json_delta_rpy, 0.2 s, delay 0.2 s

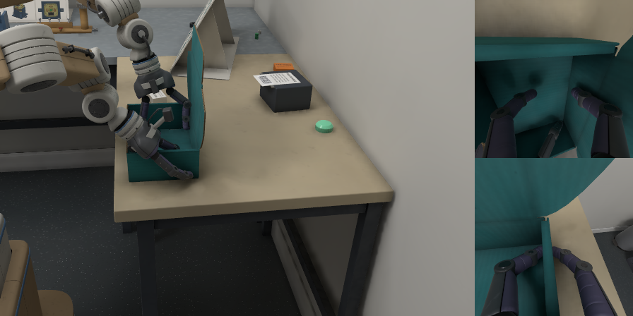R 575 -79 20, 71 -12 -69, -16 -99 0, 5, tips 0 -22 145, 0 0 146. L 553 81 42, 31 -20 -93, 95 5 30, 56, tips 0 37 146, 0 -36 147. Base. Camera 479 -1021 636, 18 84 -52, 98 -18 5

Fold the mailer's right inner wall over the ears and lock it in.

{"right": {"grip": 0.23, "thumb": {"thumb_x": 0.0, "thumb_y": -6.4, "thumb_z": 0.8}, "index": {"index_x": 0.0, "index_y": 16.3, "index_z": 0.4}}, "left": {"grip": 0.44}}
